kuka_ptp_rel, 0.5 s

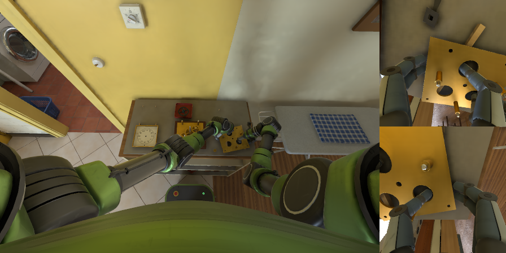R joints 31 11 70 33 -104 56, 454 -376 30, 0 0 -100, 8 -100 0, 42, tips 0 -30 145, 12 29 147, -12 30 146. L joints -45 35 31 30 -33 134, 497 -231 30, 0 0 -100, 34 -94 0, 66, tips 0 42 146, 12 -42 147, -12 -41 147. Torso joints 817. Base. Head 0 63. Camera 98 -3 953, 45 0 -89, 0 -100 0

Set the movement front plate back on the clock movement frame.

R: PTP_REL {A1 -0.09, A2 -0.07, A3 0.26, A4 0.05, A5 -0.11, A6 0.18}
R: GRIP(19.3)
R: SET_thumb({thumb_x 0.0, thumb_y 15.8, thumb_z -4.1})
R: SET_index({index_x 0.0, index_y -12.4, index_z -2.9})
R: SET_middle({middle_x 0.0, middle_y -11.2, middle_z -1.7})
L: PTP_REL {A1 -0.06, A2 -0.35, A3 0.88, A4 -0.43, A5 -0.43, A6 0.56}
L: GRIP(43.1)
L: SET_thumb({thumb_x 0.0, thumb_y -15.8, thumb_z -3.1})
L: SET_index({index_x 0.0, index_y 12.0, index_z -2.2})
L: SET_middle({middle_x 0.0, middle_y 11.6, middle_z -2.0})
